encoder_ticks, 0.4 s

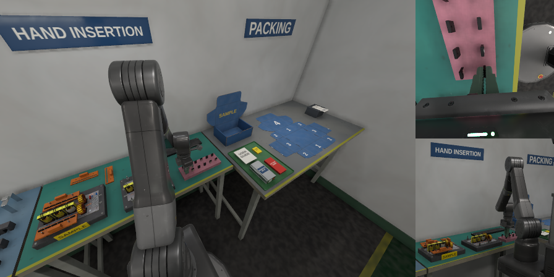R joints 23 40 102 0 37 68, 422 -224 48, 0 0 -100, -100 2 0, 4. Torso joints 447. Base. Camera -95 -46 701, 67 -41 -62, -52 -85 0
2308,2506,3212,2045,2473,2824,4,447,0,0,2048

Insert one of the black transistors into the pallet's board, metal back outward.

2306,2484,3211,2046,2496,2814,0,447,0,0,2048
